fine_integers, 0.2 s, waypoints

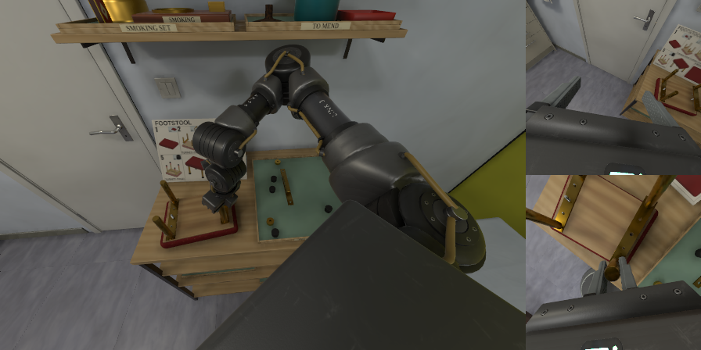R 454 -161 1000, 32 8 -94, 26 -97 0, 21. L 473 393 1265, 79 -17 -59, -27 -96 -9, 110. Base. Head -41 46. Camera 111 -52 1487, 52 -45 -72, -66 -76 0
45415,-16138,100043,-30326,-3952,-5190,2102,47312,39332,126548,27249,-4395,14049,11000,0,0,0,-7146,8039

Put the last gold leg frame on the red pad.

45491,-16191,99815,-30306,-4028,-5327,3,47284,39311,126566,27248,-4396,14055,11000,-11,0,-1,-7135,8038
